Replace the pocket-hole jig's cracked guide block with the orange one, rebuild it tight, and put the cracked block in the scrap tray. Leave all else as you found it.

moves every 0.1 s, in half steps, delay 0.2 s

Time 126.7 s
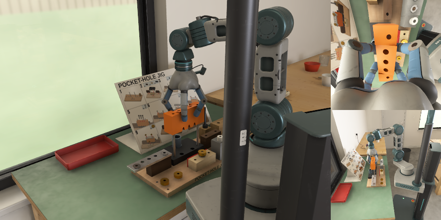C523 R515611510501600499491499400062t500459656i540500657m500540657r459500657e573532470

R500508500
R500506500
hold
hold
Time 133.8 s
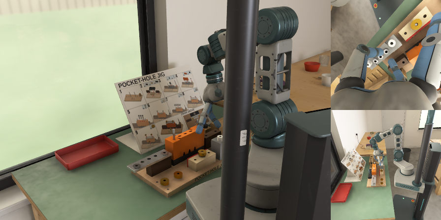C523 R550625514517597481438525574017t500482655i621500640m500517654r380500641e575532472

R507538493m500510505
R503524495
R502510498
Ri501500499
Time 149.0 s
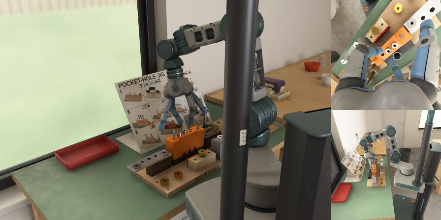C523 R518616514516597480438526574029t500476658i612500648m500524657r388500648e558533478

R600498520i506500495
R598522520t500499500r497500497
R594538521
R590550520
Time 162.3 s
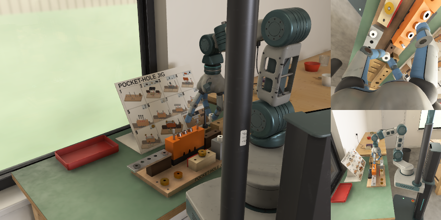C523 R536615520501600501458500591015t500484657i601500654m500518657r395500653e576533464

R481506498r504500502
hold
hold
Rr503500501
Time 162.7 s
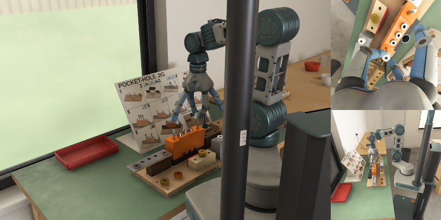C523 R527615519500600500458500591015t500484657i597500656m500518657r398500654e573532466

hold
R502502500r503500501
R502504498
R502506498
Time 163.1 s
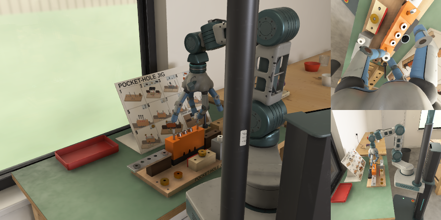C523 R528615519500600500458500591015t500484657i597500656m500518657r402500655e574532466

R500508500
R500510500
R500510500
R500510500
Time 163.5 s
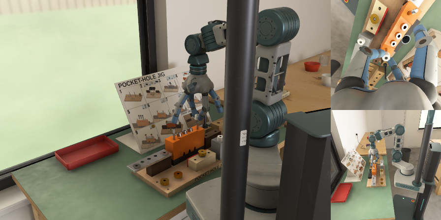C523 R528617519500600500458500591015t500484657i597500656m500518657r403500656e573532466

R500510500
R500510500
R500510500
R500510500
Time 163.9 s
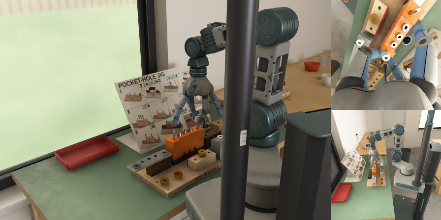C523 R528619519500600500458500591015t500484657i597500656m500518657r403500656e573532467

R500510500
R500510500
R500510500
R500510500
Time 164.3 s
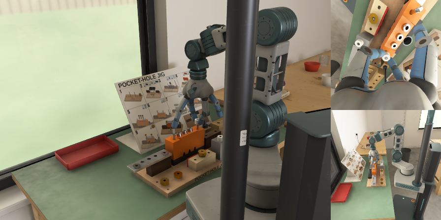C523 R528621519500600500458500591015t500484657i597500656m500518657r403500656e572532467

R500510500
R500510500
R500510500
R500510500
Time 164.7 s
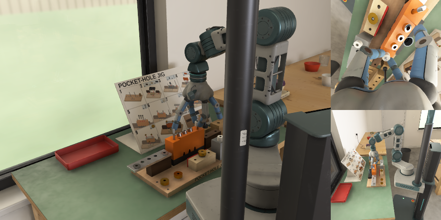C523 R528624519500600500458500591015t500484657i597500656m500518657r403500656e572532468

R500510500
R500510500
R500510500
hold
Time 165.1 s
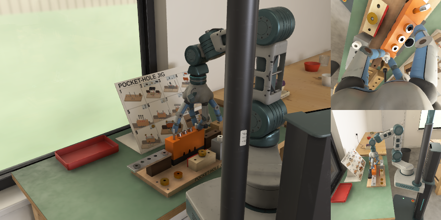C523 R528626519500600500458500591015t500484657i597500656m500518657r403500656e571532469

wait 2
Rt500505498m500492496
R500498500t500501500m500501500
Rt500498500m500502500
R500494500t500496500m500504500
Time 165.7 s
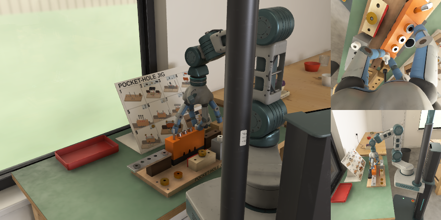C523 R528627519500600500458500591016t500484657i597500656m500519657r403500656e571532469

R500476500t500490500i508500496m500507500r492500496
R502456500500498500500t500491500i514500492m500507500r483500490
R504446497502490500500t500494500i519500488m500504500r482500489
R511450492500478498500i517500489r483500488
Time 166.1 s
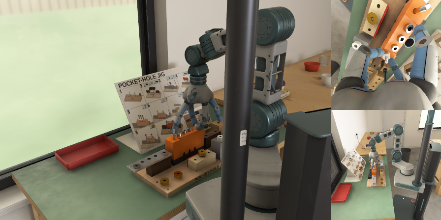C523 R528623519500600500458500591028t500477657i600500654m500524658r399500654e573532467

R534470477500468498500i513500491r488500491
R559492461500462500500i509500493
R574518452500456500500r495500496e568506455
R572538452498454498500i503500497
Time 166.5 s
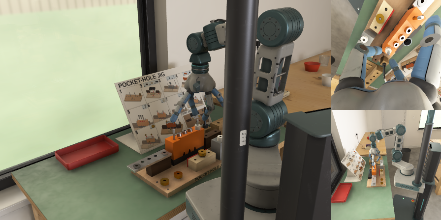C523 R533615515500600501442499582035t500473657i620500642m500527658r380500641e581533460

R555546462498462498500
R534538475500474500500r499500499
R516522489500486500500
hold
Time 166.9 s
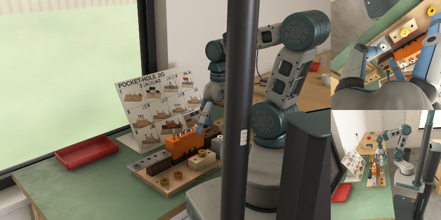C523 R546622506500600501421500561035t500473657i624500638m500527658r377500639e591534453

hold
hold
hold
hold
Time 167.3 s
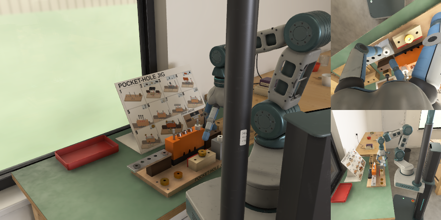C523 R547624505500600500418500558035t500473657i624500638m500527658r376500638e591534453

hold
R498524502e498492519
R498548502e490488533
R500544502e489492527
R500526500e495496513
R500510498e499500504
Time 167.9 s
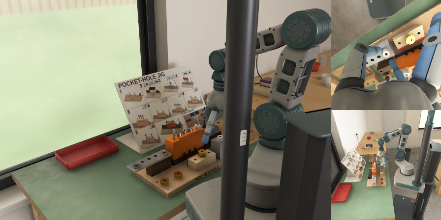C523 R547630506501600500418501558035t500473657i624500638m500527658r376500638e589533458

hold
hold
R500500500
Rt500505500m500494500
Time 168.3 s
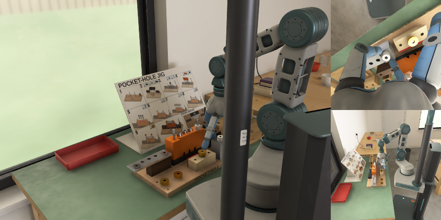C523 R547632506500600500418500558035t500473657i624500638m500527658r376500638e589533458

hold
Rt500505500
Rt500505500m500494500
Rt500505500m500494500
Rt500505500m500494500
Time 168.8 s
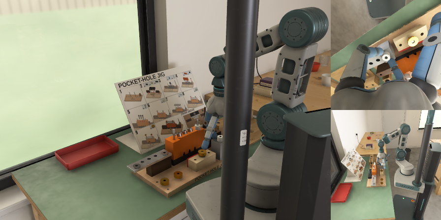C523 R547633506500600500418500558024t500478657i624500638m500521658r376500638e589533458

Rt500501500m500498500
Rt500504498i499500501m500493496r501500501
Rt500507496i496500504m500487493r505500505
Rt500510494i493500506m500484491r507500506
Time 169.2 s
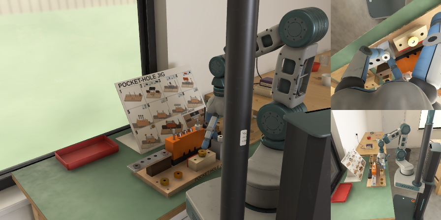C523 R547632506500600500418500558018t500481658i624500638m500518659r376500638e589533458

R500498500
R500490500t500510495i493500505r507500505
R496480499i493500505r507500505
R477468497i493500505r507500505
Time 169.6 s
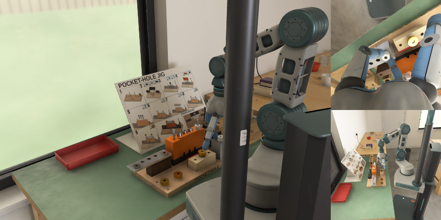C523 R547632506500600500418500558015t500483656i617500644m500517657r383500644e589533458

R454460495t500509496i493500505r507500505
R427460491i493500505r507500505
R405462485i493500504m500485492r507500504
R392466484i493500504r507500504
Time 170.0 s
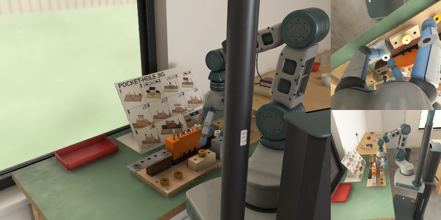C523 R540625505500600501418500558015t500483657i610500649m500517657r391500650e588533459

R390468484498498500500i494500503
R397466485i494500503r505500502
R407470487i494500503r504500502
R431486490
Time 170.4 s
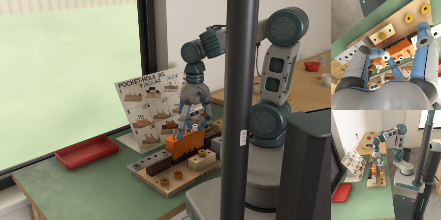C523 R518617501500600500418500557015t500482657i602500654m500517657r398500654e576532467

R456502495r503500501
R481504498
R496502499
hold
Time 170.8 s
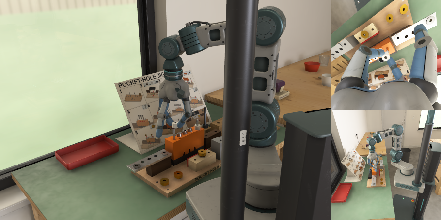C523 R505615500500600500418501557015t500482657i597500656m500517657r402500656e568532470

hold
hold
R500502500
R500504502500502500500
R500506502
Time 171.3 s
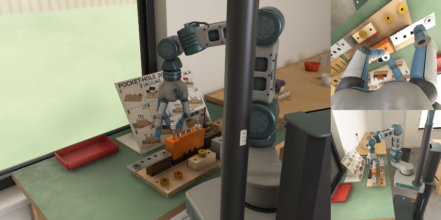C523 R504615500500600500418500557015t500482657i597500656m500517657r403500656e568532470

R500510500
R500510500
R500510500
R500510500
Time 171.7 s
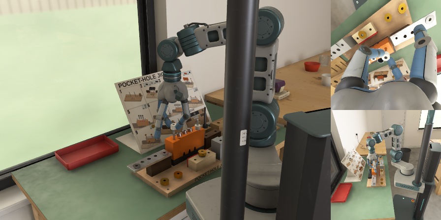C523 R504617500500600500418500558015t500482657i597500656m500517657r403500656e567532470

R500510500
R500510500
R500510500
R500510500
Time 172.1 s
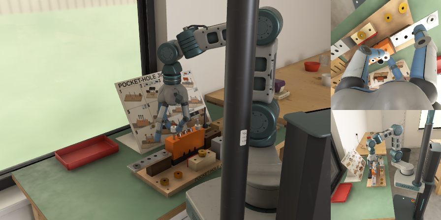C523 R504619500500600500418500558015t500482657i597500656m500517657r403500656e567532471

R500510500
R500510500
R500510500
R500510500
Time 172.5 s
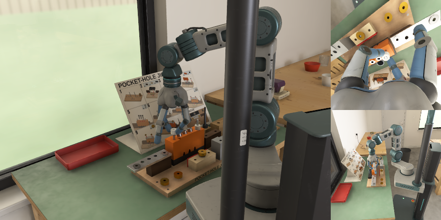C523 R504621500500600500418500558015t500482657i597500656m500517657r403500656e566532471

R502510500
R502510500
R500510500
R500510500
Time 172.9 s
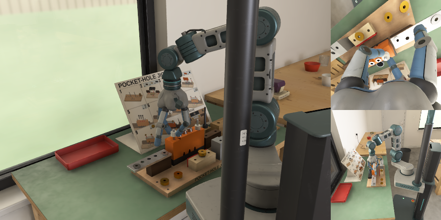C523 R504624500500600500418500558015t500483657i597500656m500517657r403500656e565532471

R500510500
R500510500
R500510500
hold
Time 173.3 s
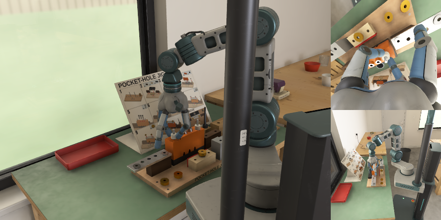C523 R504626500500600500418500558015t500483657i597500656m500517657r403500656e564532472

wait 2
Rt500505498m500492496
R500498500t500499500m500499500
R500496500t500498500m500502500
R500492500t500496500m500504500
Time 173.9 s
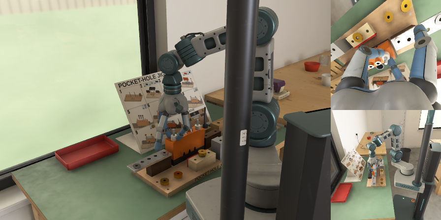C523 R504627500500600500418500558016t500482657i597500656m500517657r403500656e564532472

R500476500t500490500i508500496m500512500r492500496
R500456500t500485500i515500491m500516499r486500492
R500444500t500490500i515500491m500512500r481500489
R500446500i514500491r485500490
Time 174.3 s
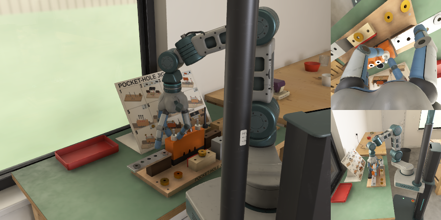C523 R504623500500600500418500558031t500475657i600500655m500524658r400500654e566532471

R500466500i512500492r489500492
Ri510500492r491500493
Ri508500493
R500500500r495500496
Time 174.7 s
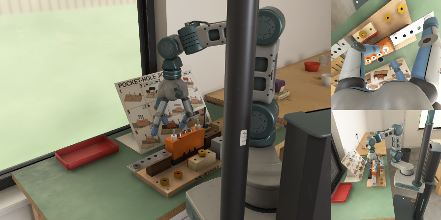C523 R505614500500600500418500558047t500467657i618500644m500533657r382500643e568532470

Rt500499500r498500498
Rt500491504i497500503m500509503r503500503
Rt500472506i487500510m500528505r513500510
Rt500455504i476500516m500548503r523500516
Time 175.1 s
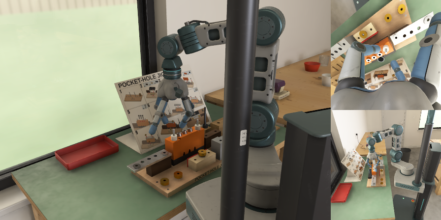C523 R505614500500600500418500558048t500467657i624500639m500533658r376500639e568532470

Rt500454498i474500516m500551498r526500516
Rt500466494i481500510m500537495
Rr511500505
hold
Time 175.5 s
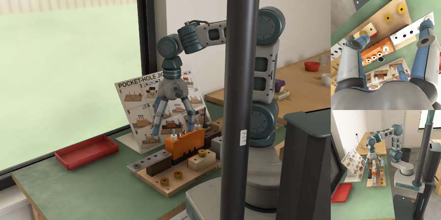C523 R504614500500600500418500558144t500418661i600500655m500581661r399500654e568532470

hold
R483512487500488500500t500505500i493500500m500495499r507500500
R466526472500476500500t500512500i487500500m500489499r512500500
R446540458500464500500t500512500i488500500m500489500r512500500
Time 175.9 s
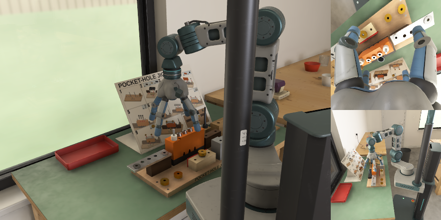C523 R504614500500600500418500557161t500407657i594500657m500593658r407500658e567532470

R438548449500456500500t500511500i488500500m500489500r511500500
R436550446500454500500t500511500i488500500m500488500r511500500
R436546448500456502500t500511500i488500500m500489500r511500500e440512508
R451536459500464502500t500511500i489500500m500489500r511500500
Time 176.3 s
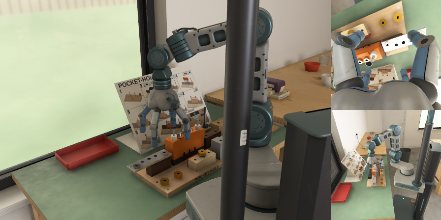C523 R493623490501600500405501532139t500422658i579500658m500580658r421500658e555532472

R470526472500476502500t500511500i489500500m500489500r511500500
R481512486500488502500t500511500i488500500m500489500r511500500
R493504495t500511500i488500500m500489500r511500500
Rt500511500i488500500m500489500r511500500
